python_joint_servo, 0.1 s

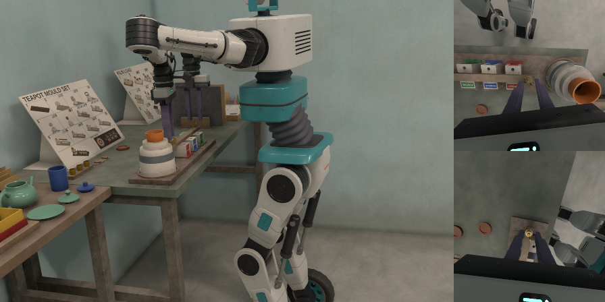R joints 74 16 -77 106 -102 102 163, 380 -14 113, 0 0 -100, -97 -24 0, 31. L joints 115 59 -123 131 -88 73 -91, 336 240 111, 0 0 -100, -35 94 0, 31. Torso joints 367. Base. Camera -534 1506 496, 44 -85 -29, -90 -44 -6
right.servo_j([1.299, 0.280, -1.349, 1.846, -1.788, 1.772, 2.846])
right.gripper.move(0.031)
left.servo_j([2.009, 1.037, -2.150, 2.294, -1.531, 1.281, -1.593])
left.gripper.move(0.031)
torso.move(0.367)
base.move(0.000, 0.000, 0.000)

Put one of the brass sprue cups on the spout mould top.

right.servo_j([1.394, 0.366, -1.366, 1.894, -1.677, 1.746, 2.581])
left.servo_j([2.052, 1.066, -2.128, 2.213, -1.461, 1.334, -1.648])
left.gripper.move(0.034)
